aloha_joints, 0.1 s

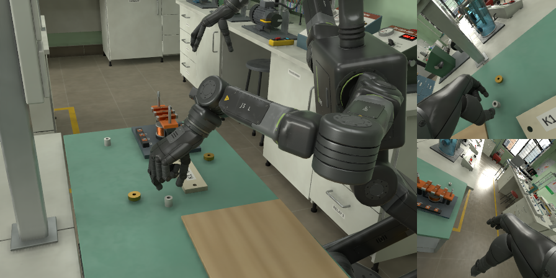R joints 13 124 23 126 105 -62 49, 414 -286 219, 0 0 -100, 100 0 0, 96, tips 15 -12 123, 21 106 124, 4 106 125, -13 107 122, -28 104 102. L joints 115 65 -101 120 61 -79 77, 512 301 59, 0 0 -100, -94 -33 0, 17, tips 15 -24 124, 15 -69 125, 7 -44 74, -10 -40 66, -21 -39 60. Torso joints 170. Base. Camera 436 1139 556, -1 -91 -42, -100 0 2
[2.013, 1.143, -1.758, 2.090, 1.063, -1.381, 1.338, 0.18, 0.015, -0.024, 0.124, 0.015, -0.069, 0.125, 0.007, -0.044, 0.074, -0.010, -0.040, 0.066, -0.021, -0.039, 0.060, 0.226, 2.167, 0.404, 2.191, 1.836, -1.076, 0.849, 1.00, 0.015, -0.012, 0.123, 0.021, 0.106, 0.124, 0.004, 0.106, 0.125, -0.013, 0.107, 0.122, -0.028, 0.104, 0.102, 0.170, 0.000, 0.000, 0.000]

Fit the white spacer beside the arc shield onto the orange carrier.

[2.003, 1.142, -1.761, 2.091, 1.053, -1.375, 1.345, 0.18, 0.015, -0.024, 0.124, 0.015, -0.069, 0.125, 0.006, -0.044, 0.074, -0.010, -0.040, 0.067, -0.021, -0.039, 0.060, 0.226, 2.167, 0.404, 2.191, 1.836, -1.076, 0.849, 1.00, 0.015, -0.012, 0.123, 0.021, 0.106, 0.124, 0.004, 0.106, 0.125, -0.013, 0.107, 0.122, -0.028, 0.104, 0.102, 0.170, 0.000, 0.000, 0.000]
